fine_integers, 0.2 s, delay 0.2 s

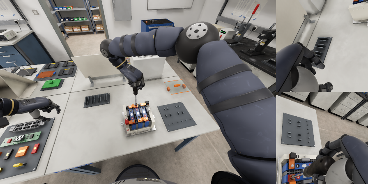R 512 -12 303, 0 -1 -100, -36 -93 1, 26, tips 15 25 124, 23 66 125, 6 65 125, -10 43 56, -22 42 51. L 389 400 244, 0 0 -100, -82 57 0, 19, tips 15 -23 125, 16 -70 125, 6 -43 74, -10 -40 66, -21 -39 59. Base. Camera 128 -5 676, 67 -4 -74, -5 -100 0
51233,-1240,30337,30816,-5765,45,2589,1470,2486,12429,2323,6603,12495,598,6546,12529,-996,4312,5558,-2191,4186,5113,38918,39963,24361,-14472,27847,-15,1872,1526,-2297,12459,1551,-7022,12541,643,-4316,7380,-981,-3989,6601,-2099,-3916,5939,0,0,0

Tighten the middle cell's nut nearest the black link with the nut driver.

51436,-1089,30323,30274,-8125,84,1110,1854,4399,11928,2252,5735,12285,597,5556,12164,-1015,4249,5579,-2152,4189,5130,38957,40059,24270,-14474,27860,-23,1860,1565,-2331,12461,1539,-6991,12539,636,-4368,7386,-987,-3982,6604,-2070,-3920,5943,13,4,1
